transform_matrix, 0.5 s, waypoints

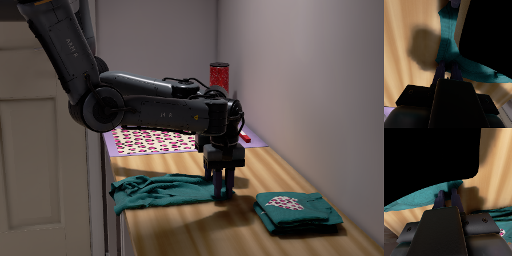R 444 -6 16, 0 0 -100, 98 17 0, 19. L 428 117 16, -1 0 -100, -99 -16 1, 18. Base. Camera 298 -1395 595, 5 96 -28, 100 -5 1
right matrix: -0.174 0.985 -0.002 0.444 0.985 0.174 -0.002 -0.006 -0.001 -0.002 -1.000 0.016; gripper: 0.019
left matrix: 0.164 -0.986 -0.006 0.428 -0.986 -0.164 -0.003 0.117 0.002 0.007 -1.000 0.016; gripper: 0.018
base: 0.000 0.000 0.000

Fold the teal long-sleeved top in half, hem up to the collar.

right matrix: -0.171 0.985 -0.003 0.442 0.985 0.171 -0.002 -0.007 -0.001 -0.003 -1.000 0.013; gripper: 0.009
left matrix: 0.168 -0.986 -0.006 0.427 -0.986 -0.168 0.000 0.118 -0.001 0.006 -1.000 0.013; gripper: 0.009
